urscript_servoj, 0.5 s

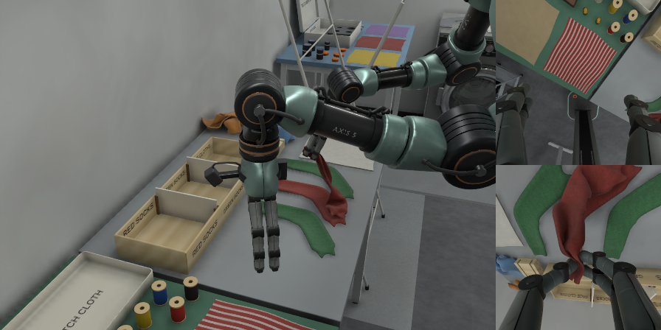R joints -18 34 111 12 -80 -49, 384 -435 162, 23 -28 -93, 49 86 -14, 0, tips 0 -9 144, 12 8 145, -12 9 146. L joints 45 -17 64 -13 -109 98, 613 96 312, 0 0 -100, 0 -100 0, 126, tips 0 75 145, 12 -74 147, -12 -74 147. Torso joints 940. Base. Camera 708 719 800, -11 -86 -50, -99 13 -1
servoj([-0.3170, 0.5888, 1.9435, 0.2176, -1.3961, -0.8498]) # right
rq_move(255) # right
set_thumb([0.000, -0.009, 0.144]) # right
set_index([0.012, 0.008, 0.145]) # right
set_middle([-0.012, 0.009, 0.146]) # right
servoj([0.7779, -0.2926, 1.1136, -0.2200, -1.9056, 1.7062]) # left
rq_move(0) # left
set_thumb([0.000, 0.075, 0.145]) # left
set_index([0.012, -0.074, 0.147]) # left
set_middle([-0.012, -0.074, 0.147]) # left
set_torso([0.940])
set_base([0.000, 0.000, 0.0000])

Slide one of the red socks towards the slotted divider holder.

servoj([-0.1764, 0.6030, 1.7196, 0.3355, -1.3283, -0.9564]) # right
set_thumb([0.000, -0.004, 0.142]) # right
set_index([0.012, 0.004, 0.144]) # right
set_middle([-0.012, 0.005, 0.144]) # right
servoj([0.7767, -0.2927, 1.1163, -0.2203, -1.9069, 1.7056]) # left
